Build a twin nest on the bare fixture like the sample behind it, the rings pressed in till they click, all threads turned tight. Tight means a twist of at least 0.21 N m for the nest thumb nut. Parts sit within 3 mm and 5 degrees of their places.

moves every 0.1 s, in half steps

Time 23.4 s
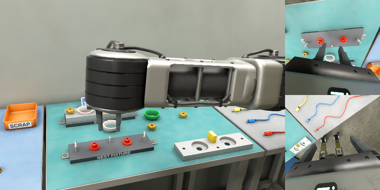C524 R652555445500600500600500494110e716511414 L485602417501599514400500509040e495533339

L593500512496590501500e493508513
L592502511496590501500
L590504511496590501500
L590504511495590503500
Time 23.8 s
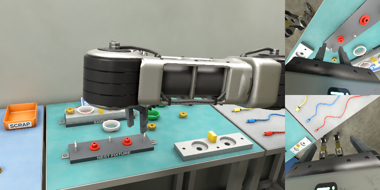C524 R652555445500600500600500494110e716511414 L505603419507600507429500570040e493534344

L590502511497590504500
L590502511497590504500
L588502511497590504500
L588502511499590504500
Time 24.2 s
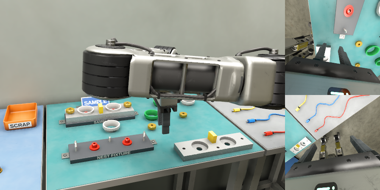C524 R652555445500600500600500494110e716511414 L525603421506600500490500600040e490536356

L587502512501590504500
L587502512501590504500
L587502512501590504500
L587502512502588502500
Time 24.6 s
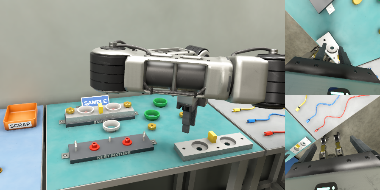C524 R652555445500600500600500494110e716511414 L544603424502600498556501583040e490541374

L587502514502586502500
L581502513504582503500e523522594
L569504511504572501500e528518579
L545510509502548500500e522514553
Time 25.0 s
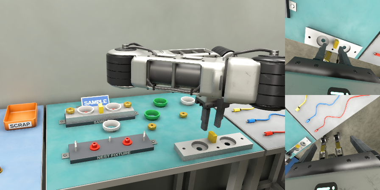C524 R652555445500600500600500494110e716511414 L561604427500600500592500538040e495547394

L524518503500524500500
L508516501
L504510501500502500500
hold
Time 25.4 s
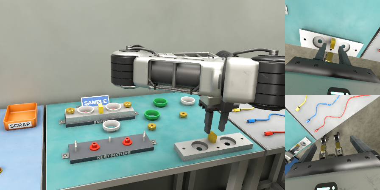C524 R652555445500600500600500494110e716511414 L563607427499600500595501532040e497549398

hold
hold
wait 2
L500512500
L498522500
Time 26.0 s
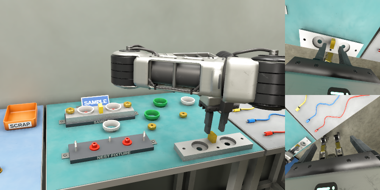C524 R652555445500600500600500494110e716511414 L563608427499600500595501532040e497549398

L498528498
L500530500
L500528500
L500522500
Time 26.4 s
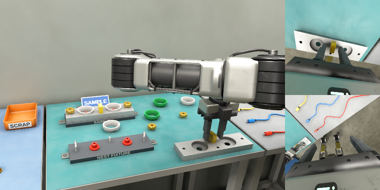C524 R652555445500600500600500494110e716511414 L562614427499600500595501532040e497551398

hold
L500504500
L500500500
L500500500500502500460
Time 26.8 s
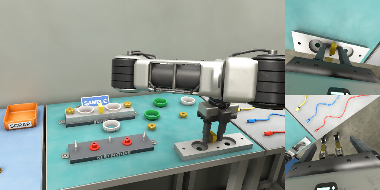C524 R652555445500600500600500494110e716511414 L562616427499600500595501532040e497552398

hold
hold
hold
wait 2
L500480500
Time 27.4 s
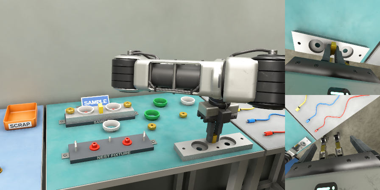C524 R652555445500600500600500494110e716511414 L562616427499600500595501531014e497552398

L500456500
L500432500500498498500
L494416499500492500500
L472424497500468500500
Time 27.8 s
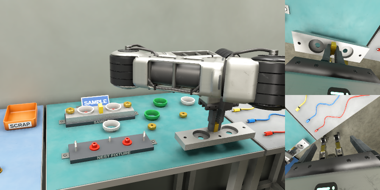C524 R652555445500600500600500494110e716511414 L562603427500600500594501534014e496548397

L449444492500440500500
L431472489500420500500
L423490489500412500500
L419498489500410500500
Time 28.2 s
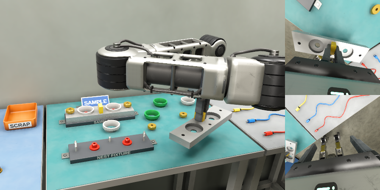C524 R652555445500600500600500494110e716511414 L548596425500600500562500579014e491543381

L421500489500410500500
L421500489498408500500
L421498487498408500500e499488429
L421498489500410502500
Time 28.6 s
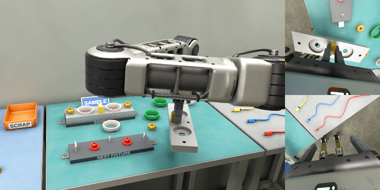C524 R652555445500600500600500494110e716511414 L530597422500600499495501600014e489539363

L421498489500410502500
L421498489500408500500
L421498489500408500500e507494452
L421498487500410500500
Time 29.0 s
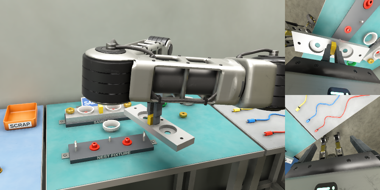C524 R652554445500600500600500494110e716511414 L512597420500600499431501573014e491536352

L421498489500410500500
L421498489500408500500
L423496489502410500500
L427496488502416500500e505502485
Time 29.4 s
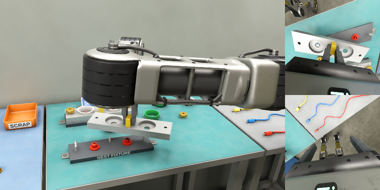C524 R652555445500600500600500494110e716511414 L495597418501600500401501511014e492535346

L435498490500426500500
L456506494500450502500
L478514496500474502500
L492510499500490500500
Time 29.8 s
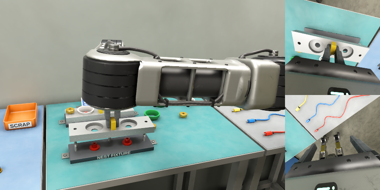C524 R652555445500600500600500494110e716511414 L485600416500600500404500471014e493535345

L498502500500496500500
L500498500502498500500
hold
hold
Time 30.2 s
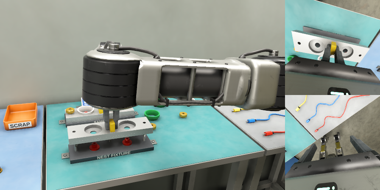C524 R652555445500600500600500494110e716511414 L484601416500600500405500469014e493535345

hold
hold
L502506500
L502516502500498500500
L502518500
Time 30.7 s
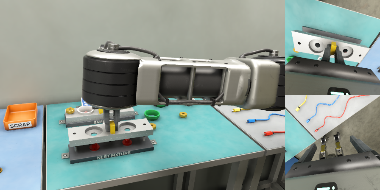C524 R652555445500600500600500494110e716511414 L484603416501600500405501468014e492535346

L502516500
L502516500
L500516502
L500516500
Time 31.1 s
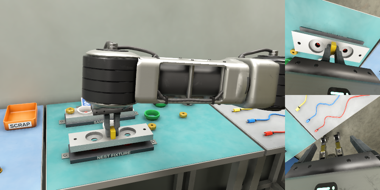C524 R652555445500600500600500494110e716511414 L484607416501600500405501468014e492535347

L500518500
L500518500
L500516500
L500506500
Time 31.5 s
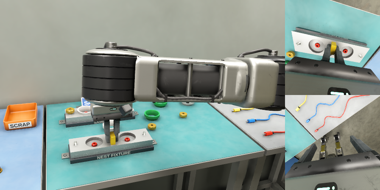C524 R652555445500600500600500494110e716511414 L484612416501600500405500468014e492535348

hold
hold
L500502500500500500516
hold
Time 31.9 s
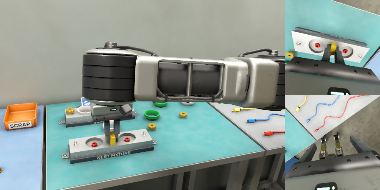C524 R652555445500600500600500494110e716511414 L484612416500600500405500468025e492535348

L502504500
hold
L500500500
hold
hold
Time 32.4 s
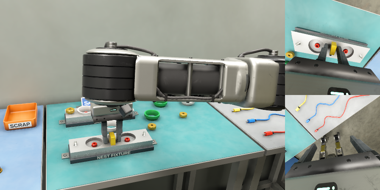C524 R652555445500600500600500494110e716511414 L484613416500600500405500468030e492535348

L500482500
L502462502500498500522
L510450510500492500500e501504496
L522450523500484500500e497510506
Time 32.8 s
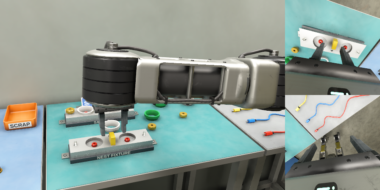C524 R652555445500600500600500494110e716511414 L486604418500600500407500464052e492535347

L534470537500476500500
L542494547500470500500
L547504552500466500500
L547504552500466500500
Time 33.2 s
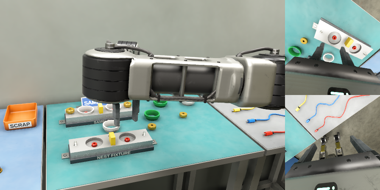C524 R652555445500600500600500494110e716511414 L495602428500600500418500443052e490537355

L547502552500466500500
L545502551500464500500
L545504551500464500500
L547504552500466498500
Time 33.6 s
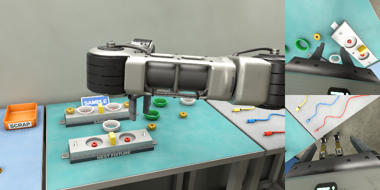C524 R652555445500600500600500494110e716511414 L506603439500600500435500424052e489540368

L548504550500466498500
L544510549500466500500
L537530542502472500500
L527548530502482500500
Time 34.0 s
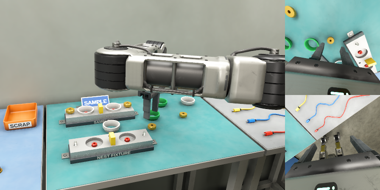C524 R652555445500600500600500494110e716511414 L515608449500600500454500411052e491543380

L513544515500490500500
L506532503
L500518500
L498510500
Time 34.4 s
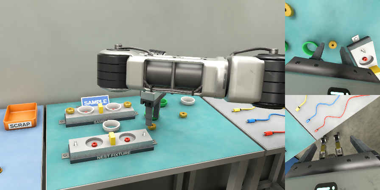C524 R652555445500600500600500494110e716511414 L516614450500600500457500410052e491545384

hold
L500502500
hold
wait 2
L500512498
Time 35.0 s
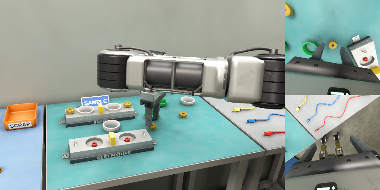C524 R652555445500600500600500494110e716511414 L516614450500600500457500410052e491545384

L502524498
L502528498
L502524498
L500514500
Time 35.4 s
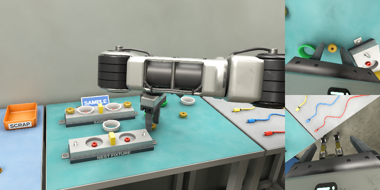C524 R652555445500600500600500494110e716511414 L516620450500600500456500410052e492546384

hold
hold
L500500500500500500465
hold
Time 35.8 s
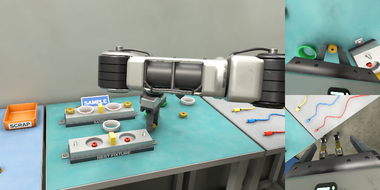C524 R652555445500600500600500494110e716511414 L516620450500600500456500410029e492546385

hold
hold
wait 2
L500480500
L500456500
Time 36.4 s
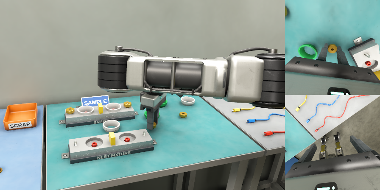C524 R652555445500600500600500494110e716511414 L516617450500600500457500410029e492546384

L498432500
L495422495500494500500
L471432480500472500500
L444452461500448500500
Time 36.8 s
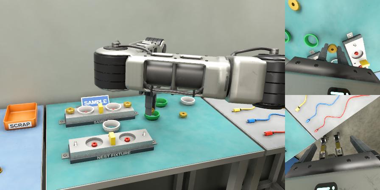C524 R652555445500600500600500494110e716511414 L512602447500600501470501405029e491543380

L425476447500428500500
L416494439500418500500e494486426
L410502438500414500500e499488429
L410504438500414500500e502490433
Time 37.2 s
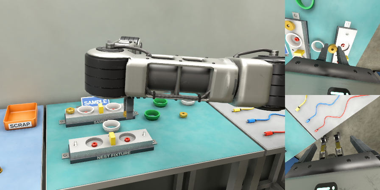C524 R652555445500600500600500494110e716511414 L493601434500600501532501405029e489539364

L410504436500414500500
L410504436500414500500
L410502438498414500500
L412502438498416500500
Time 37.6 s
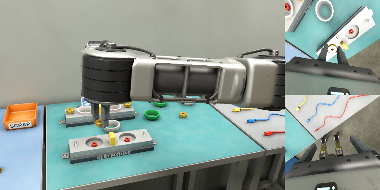C524 R652555445500600500600500494110e716511414 L473602420500600500583500444029e491536352

L417504442500422502500e508496469
L428504450500430502500e504504480
L453510467500454500500e502502490
L477518483500478500500
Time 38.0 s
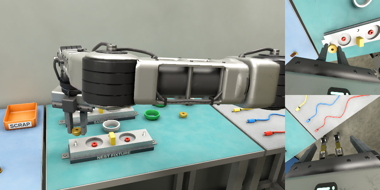C524 R652555445500600500600500494110e716511414 L460604411500600500599500485029e492536347

L491516492500492502500
L496508499500496502500
L498504500500498500500
hold
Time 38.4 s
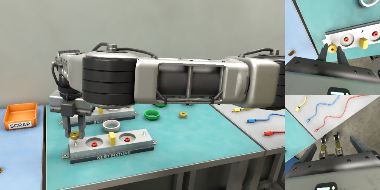C524 R652555445500600500600500494110e716511414 L459606410500600500599500488029e492536348

hold
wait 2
L500510500
L500520502
L500524502
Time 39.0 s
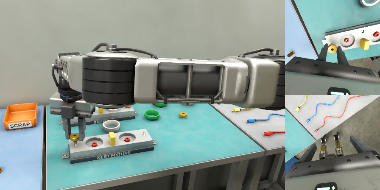C524 R652555445500600500600500494110e716511414 L459608410500600500599500488029e492536348

L500522500
L500512500
L500504500
hold
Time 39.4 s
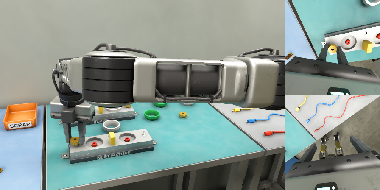C524 R652555445500600500600500494110e716511414 L459610411500600500599500488029e491536349

hold
L502502498500546500500
L502502500500592500500
L500502500500608500500
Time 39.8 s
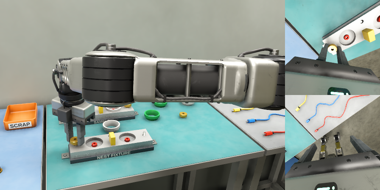C524 R652555445500600500600500494110e716511414 L459610411500600500585500447029e491536349

L500502500500610500500e501508496
L500502500500610500500
L500502500500610500500
L500502500500612502500
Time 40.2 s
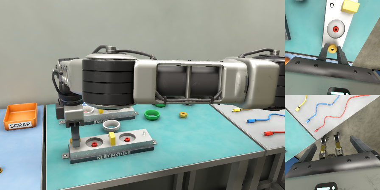C524 R652555445500600500600500494110e716511414 L459611410500600500519500402029e491537349

L500502502500612500500
L500502502500610500500e500504500
L500502502500610500500
L500502502500610500500
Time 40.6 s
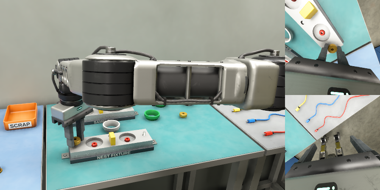C524 R652555445500600500600500494110e716511414 L459611410500600500440500420029e491537349

L499502504502610500500
L499502504502612500500e500506498
L499502504500612500500
L501502504500610500500
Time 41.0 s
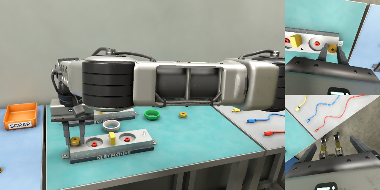C524 R652555445500600500600500494110e716512414 L459611410500600499401500490029e491538349

L501502504502610500500
L501502504502612500500e501504496
L501502504500612500500
L503502505500610500500
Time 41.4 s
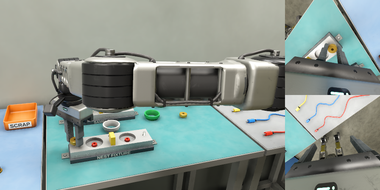C524 R652554445500600500600500494110e716511414 L458611410500600499425501566029e491538349

L503502505502610500500
L504502503500610498500e501508496
L504502503500612498500
L504502503500612500500
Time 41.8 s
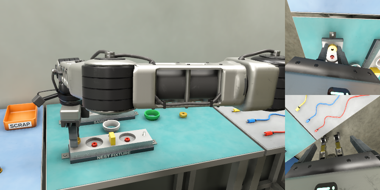C524 R652555445500600500600500494110e716511414 L458611410499600499498501600029e491539349

L504502503500610500500
L504502501500610498500
L504502501500606498500
L504502501500576500500e501504496
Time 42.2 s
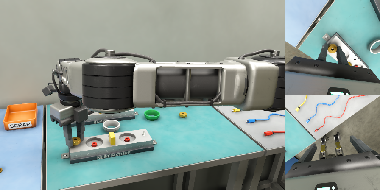C524 R652555445500600500600500494110e716511414 L458611411499600500569501572029e491538349

L504502501500544500510
L504502501498520498500
hold
L500500500500500500500
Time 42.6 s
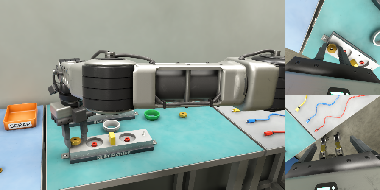C524 R652555445500600500600500494110e716511414 L459611411500600499578500563039e491539349

hold
hold
hold
L500500500500456500500
L500500500500412500500
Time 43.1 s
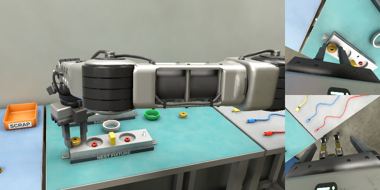C524 R652555445500600500600500494110e716511414 L459611411500600500569500572039e491539349

L500498500500398500500e500502498
L498498500500396500500
L498500498500396500500
L500500500500396500500
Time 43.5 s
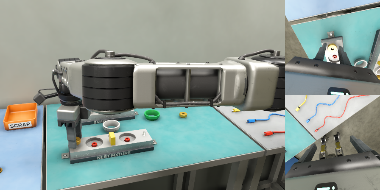C524 R652555445500600500600500494110e716511414 L459611410500600500498500600039e491539349

L500500500500396500500
L500500500500396500500e500502498
L500500500500396500500
L500500500500396500500
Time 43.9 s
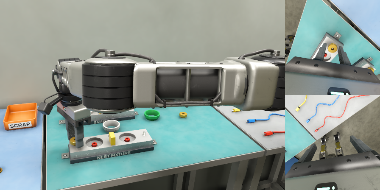C524 R652555445500600500600500494110e716511414 L459611410500600500428500569039e491538349

L500500500500396500500
L500500500500394500500e500502498
L500500500500394498500
L500500500500396498500
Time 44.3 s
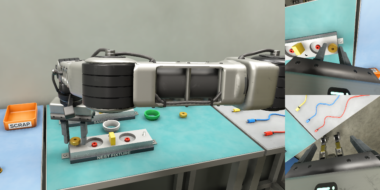C524 R652555445500600500600500494110e716511414 L459611410500600500400500497039e491538349

L500500500500396500500
L502500500500396500500
L500498500500396500500e501504496
L500498500500396500500
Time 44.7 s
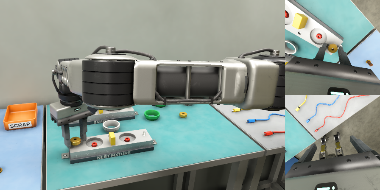C524 R652555445500600500600500494110e716511414 L459611410500600500432500427039e491538349

L500500500500396500500
L500502500500396500500
L500500500500396500500
L500500500500396500500
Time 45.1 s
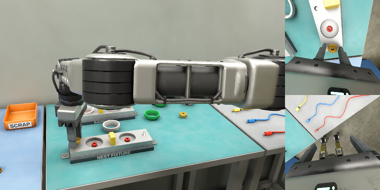C524 R652555445500600500600500494110e716511414 L459611410500600500504500400039e491537349

L500500500500396500500e500500500
L500500500500396500500
L500500500500394500500
L500500500502394500500e501502496
